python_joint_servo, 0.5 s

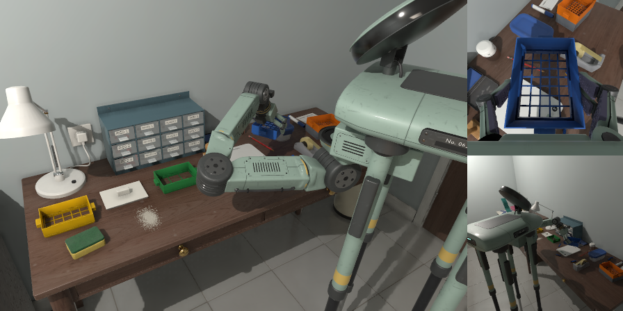R joints -52 90 67 131 73 67 1, 570 -228 172, 7 -64 -77, -99 -11 1, 105. Torso joints 571. Base. Camera 22 849 770, 47 -71 -53, -82 -57 3
arm.servo_j([-0.899, 1.575, 1.161, 2.295, 1.269, 1.178, 0.016])
arm.gripper.move(0.105)
torso.move(0.571)
base.move(0.000, 0.000, 0.000)

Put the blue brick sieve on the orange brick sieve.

arm.servo_j([-0.517, 1.635, 1.237, 2.117, 1.286, 1.124, 0.066])
arm.gripper.move(0.097)
